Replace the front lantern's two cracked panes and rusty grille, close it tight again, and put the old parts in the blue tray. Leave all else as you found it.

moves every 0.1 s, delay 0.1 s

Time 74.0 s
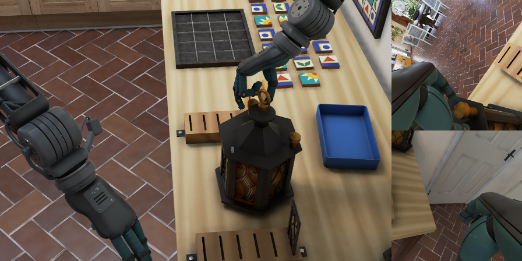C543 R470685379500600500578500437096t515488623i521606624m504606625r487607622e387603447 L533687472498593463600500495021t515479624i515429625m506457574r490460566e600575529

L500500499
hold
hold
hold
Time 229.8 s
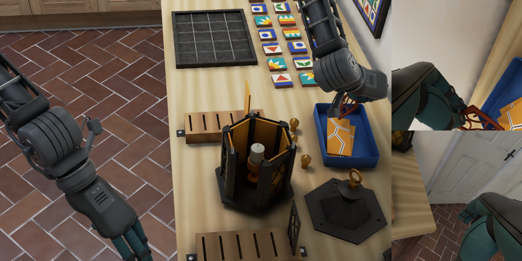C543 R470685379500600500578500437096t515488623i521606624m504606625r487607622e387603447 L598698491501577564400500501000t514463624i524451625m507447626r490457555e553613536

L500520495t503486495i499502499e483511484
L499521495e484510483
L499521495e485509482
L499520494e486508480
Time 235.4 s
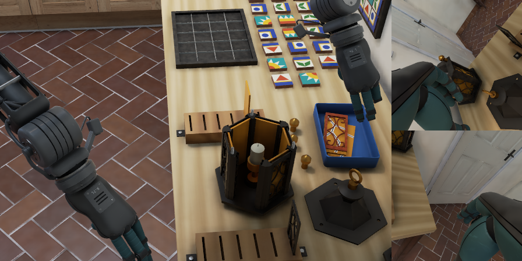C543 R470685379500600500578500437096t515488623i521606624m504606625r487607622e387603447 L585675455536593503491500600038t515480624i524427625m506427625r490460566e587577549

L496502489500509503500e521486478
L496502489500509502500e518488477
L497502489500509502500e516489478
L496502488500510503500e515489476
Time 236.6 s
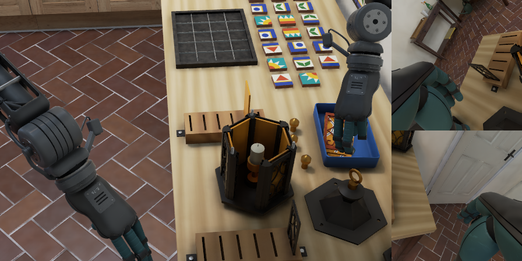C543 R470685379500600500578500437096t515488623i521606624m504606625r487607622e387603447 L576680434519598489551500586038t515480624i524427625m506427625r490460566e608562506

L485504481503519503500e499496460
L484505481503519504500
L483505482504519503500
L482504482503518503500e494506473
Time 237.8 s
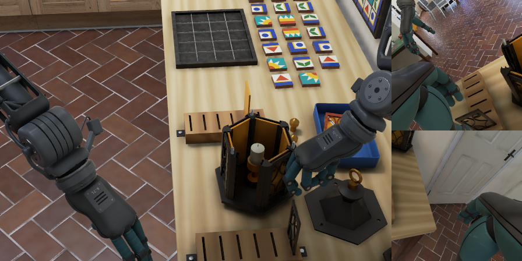C543 R470685379500600500578500437096t515488623i521606624m504606625r487607622e387603447 L554686412501600497598500522038t515480624i524427625m506427625r490460566e598574474

L493501493502508500500
hold
L500500500
hold
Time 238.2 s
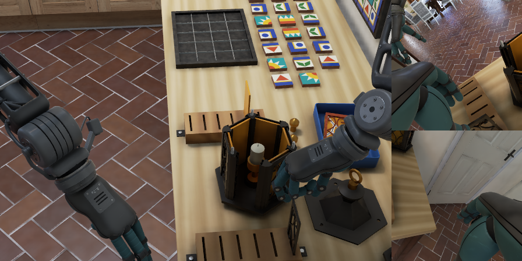C543 R470685379500600500578500437096t515488623i521606624m504606625r487607622e387603447 L551686409500600500600500509038t515480624i524427625m506427625r490460566e594576468

hold
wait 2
L500505500t500495500i500505500m500505500
L500511500
L499516500i500505500m500505500
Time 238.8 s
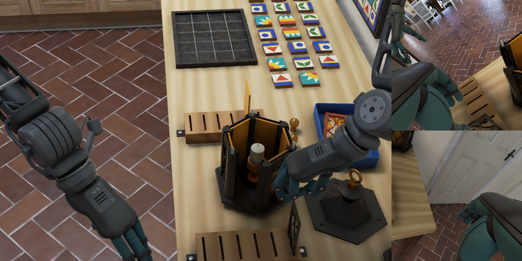C543 R470685379500600500578500437096t515488623i521606624m504606625r487607622e387603447 L551687409500600500600500509036t515479624i524428625m506428626r490460566e593577468

L499519499t500496500i500505500m500505500
L499521500t500496500i500505500m500505500
L499520500t500496500i500505500m500505500
L500517500t500495500i500505500m500505500
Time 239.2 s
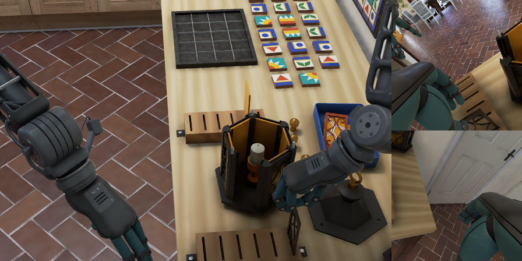C543 R470685379500600500578500437096t515488623i521606624m504606625r487607622e387603447 L550695409500600501600500509023t515474624i524435625m506435626r490460566e589583467

L500512499t500495500i500505500m500505500e492507497
L500507500t500496500i500505500m500506500e496502497
Lt500495500i500506500m500506500
Lt500495500i500506500m500506500
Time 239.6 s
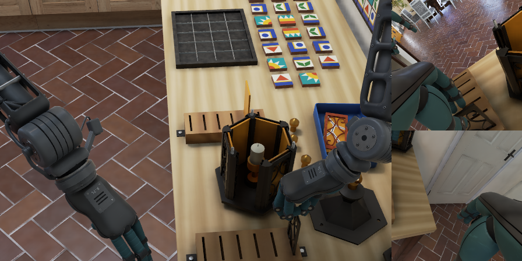C543 R470685379500600500578500437096t515488623i521606624m504606625r487607622e387603447 L550701409500600500600500509012t515468624i524441626m506441626r490460566e585587466

Lt500495500i499506500m500506500
Lt500495500i499505500
Lt500499499i499502499m500501499
Lt500492497i499504498m500503497r500500499
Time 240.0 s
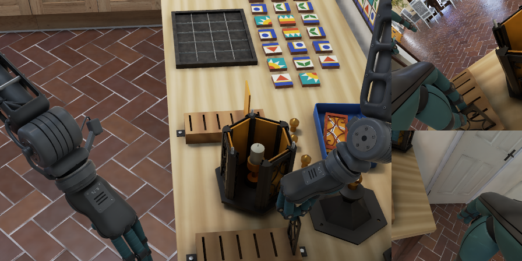C543 R470685379500600500578500437096t515488623i521606624m504606625r487607622e387603447 L550701409500600500600500509002t515464625i524447626m506447626r490460566e586587466

Lt501486495i499506497m500506496r500500497
Lt502482494i498508497m500508496
Lr500500497
Lm499508496r500500497
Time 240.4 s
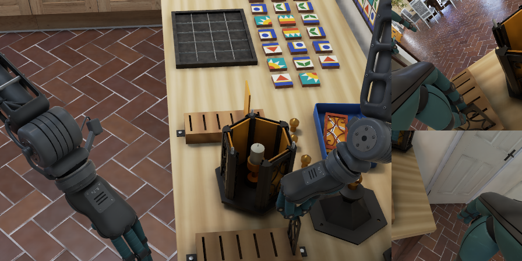C543 R470685379500600500578500437096t515488623i521606624m504606625r487607622e387603447 L550701409500600500600500509000t515462624i524448625m507448625r490460564e586587466

hold
L500498500r500500497
L500496500
L501492500r500499497
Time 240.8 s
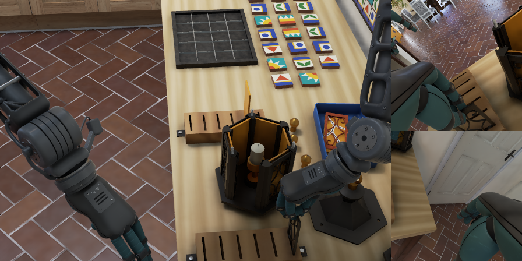C543 R470685379500600500578500437096t515488623i521606624m504606625r487607622e387603447 L550700409500600500600500509000t515462624i523448626m507448625r490460560e586587466

L501487500
L499482500499502500500
L498479500500504500500r500499498
L497479501501507500500
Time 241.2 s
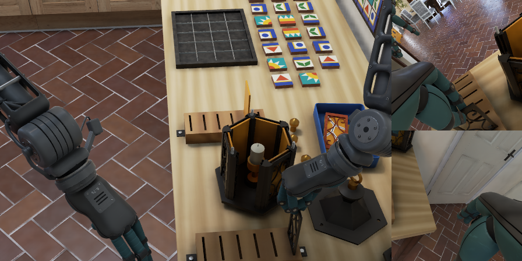C543 R470685379500600500578500437096t515488623i521606624m504606625r487607622e387603447 L550694409500600500600500507000t515462624i523448626m507448625r490458558e590582467

L495481501500511500500e504485492
L491483503500515500500
L489485502501517500500
L487487503501518500500
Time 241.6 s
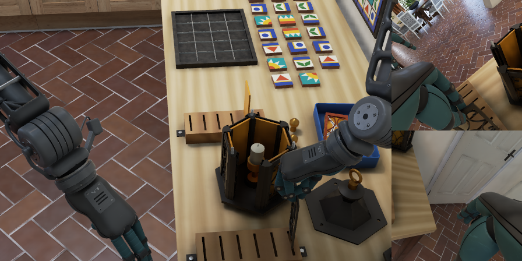C543 R470685379500600500578500437096t515488623i521606624m504606625r487607622e387603447 L548687409500600500600500492000t515462624i523448626m507448625r490458556e591577465

L486488503501519500500
L486488504501519499500e493490484
L486489504501519499500e492491484
L486489504501519500500e492495487
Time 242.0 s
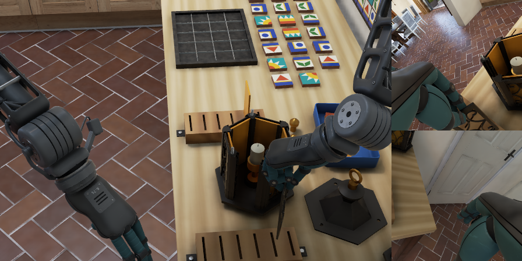C543 R470685379500600500578500437096t515488623i521606624m504606625r487607622e387603447 L542682411501600501594500465000t515462624i523448626m507448625r490458556e589574459

L485489505501519500500e492502491
L485489505501519499500e493506496
L486489506501519499500e493506496
L487489507501518500500e494506497
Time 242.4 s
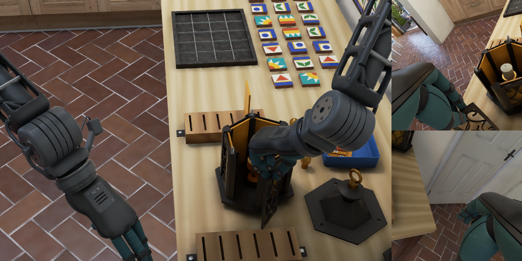C543 R470685379500600500578500437096t515488623i521606624m504606625r487607622e387603447 L535676413502600502577500437000t515462624i523448626m507448625r490458556e585574454

L489488508500518500500e495502495
L489488510500519499500
L490488510501519499500
L492488511501519499500
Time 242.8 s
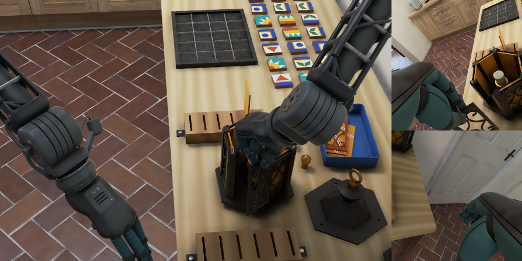C543 R470685379500600500578500437096t515488623i521606624m504606625r487607622e387603447 L531672416503600501560499420000t515462624i523448626m507448625r490458556e584574453

L493488513501519499500e498496496
L495488514500518499500e500500500
L496489514500518500500
L498489515501519499500
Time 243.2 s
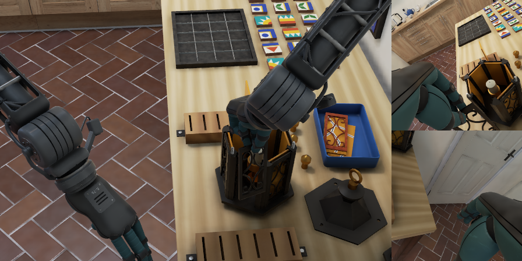C543 R470685379500600500578500437096t515488623i521606624m504606625r487607622e387603447 L528666422504600501532499405000t515462624i523448626m507448625r490458556e583572451

L498489515501519499500e500497498
L499490515500519499500e502502503
L500490516500519499500
L500491516500519499500
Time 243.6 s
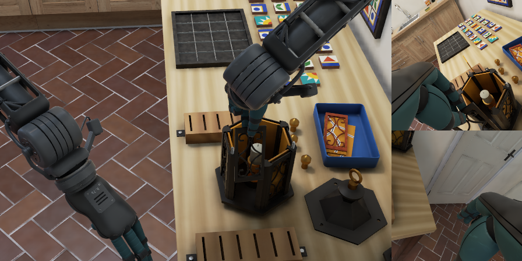C543 R470685379500600500578500437096t515488623i521606624m504606625r487607622e387603447 L527662428505600500507500400000t515462624i523448626m507448625r490458556e583572450

L500492516500518499500
L500494516501517499500e501499500
L501496515501516499500e501506504
L500499512500514499500e500506503
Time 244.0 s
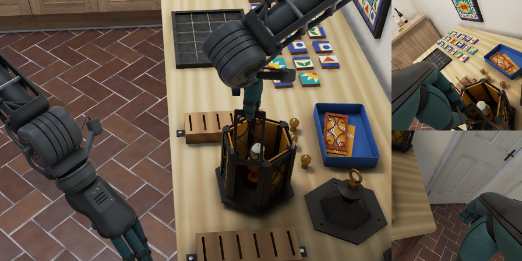C543 R470685379500600500578500437096t515488623i521606624m504606625r487607622e387603447 L527658436506600499476500403000t515462624i523448626m507448625r490458556e583571450

L500501509500511500500
L500502505500507500500
L500502502
L500501501500501500500
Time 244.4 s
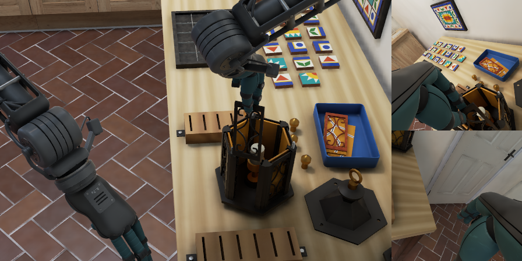C543 R470685379500600500578500437096t515488623i521606624m504606625r487607622e387603447 L527659439506600497463500407000t515462624i523448626m507448625r490458556e583571450

hold
hold
L500500499
hold
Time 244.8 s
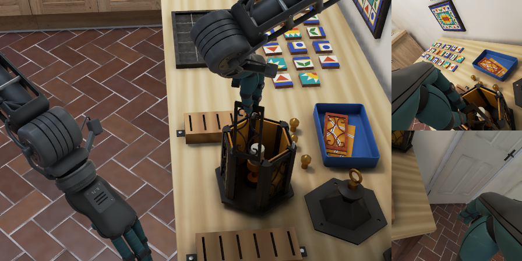C543 R470685379500600500578500437096t515488623i521606624m504606625r487607622e387603447 L527659439506600497462500407000t515462624i523448626m507448625r490458556e583571450

hold
hold
L500500500500500499500
L501502500501501499500
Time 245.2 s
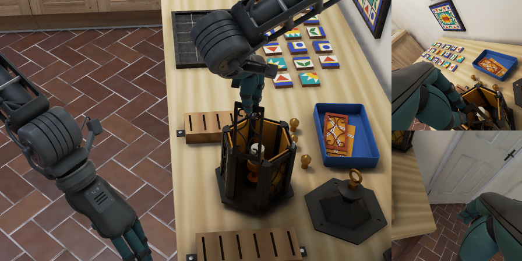C543 R470685379500600500578500437096t515488623i521606624m504606625r487607622e387603447 L527659439506600497462500407000t515462624i523448626m507448625r490458556e583571450

L501503500502502498500
L501504499503502498500
L500504499502502498500
L501504500502502498500
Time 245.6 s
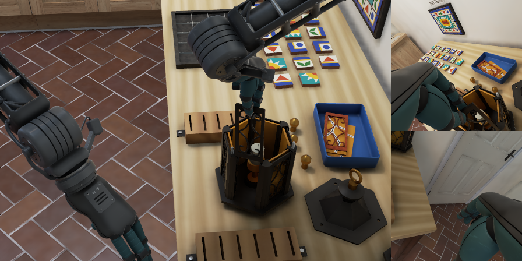C543 R470685379500600500578500437096t515488623i521606624m504606625r487607622e387603447 L528661439509600500460504408000t515462624i523448626m507448625r490458556e580573449

L500503500
L500503500
L499503500
L497502501
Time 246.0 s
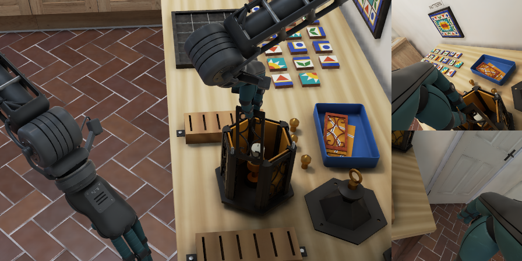C543 R470685379500600500578500437096t515488623i521606624m504606625r487607622e387603447 L528662439510599502459506409000t515462624i523448626m507448625r490458556e579574448

L496502501
L498503501
L500500500
L501499500
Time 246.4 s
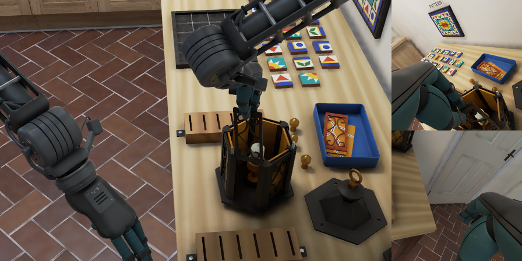C543 R470685379500600500578500437096t515488623i521606624m504606625r487607622e387603447 L527663439510599502459506409000t515462624i523448626m507448625r490458556e578574448

hold
hold
hold
hold
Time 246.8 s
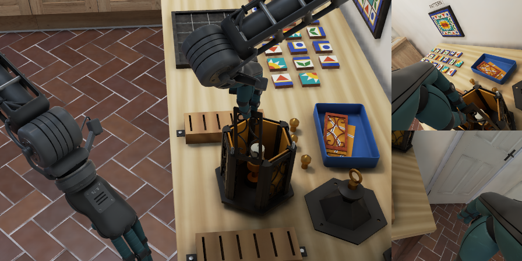C543 R470685379500600500578500437096t515488623i521606624m504606625r487607622e387603447 L527663439510599502459506409000t515462624i523448626m507448625r490458556e578574448

L500496500
L500493500
L500492500
L500493500
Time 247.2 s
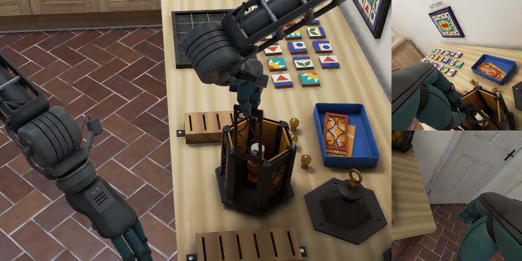C543 R470685379500600500578500437096t515488623i521606624m504606625r487607622e387603447 L527661439510599501459506409000t515462624i523448626m507448625r490458556e579573448

L499495500
hold
hold
hold
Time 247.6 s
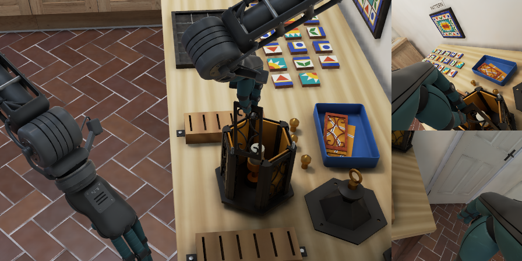C543 R470685379500600500578500437096t515488623i521606624m504606625r487607622e387603447 L527659439510599502459506409000t515462624i523448626m507448625r490458556e579573448

hold
hold
hold
L501500500501500499500
L502501499501499499500
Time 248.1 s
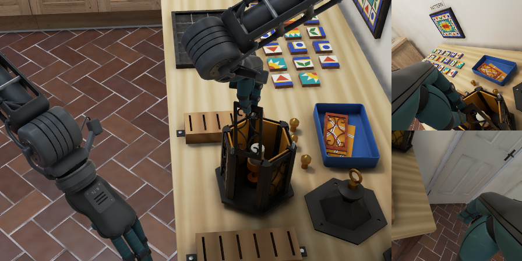C543 R470685379500600500578500437096t515488623i521606624m504606625r487607622e387603447 L527659439510599502459506409000t515462624i523448626m507448625r490458556e579573448

L502503498501499500500
L502503499501499500500
L502503499502499500500
L501503499
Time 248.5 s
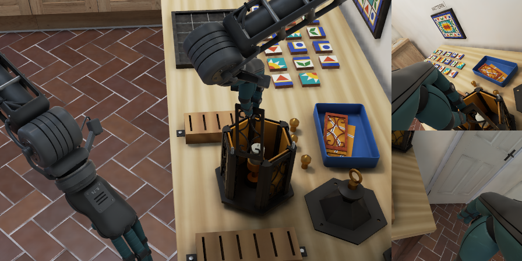C543 R470685379500600500578500437096t515488623i521606624m504606625r487607622e387603447 L528661439511599504460508409000t515462624i523448626m507448625r490458556e579574448

L500503499501499500500
L500503500
L499502500
L497502501
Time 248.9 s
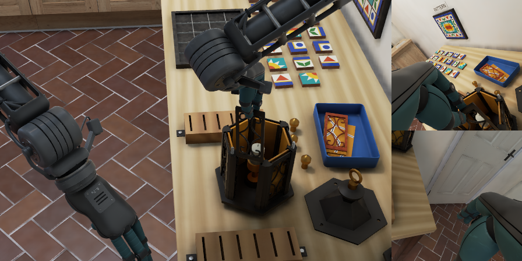C543 R470685379500600500578500437096t515488623i521606624m504606625r487607622e387603447 L528662439511599505461509408000t515462624i523448626m507448625r490458556e578574448

L497502502
L499502501
L500503500
L500504500
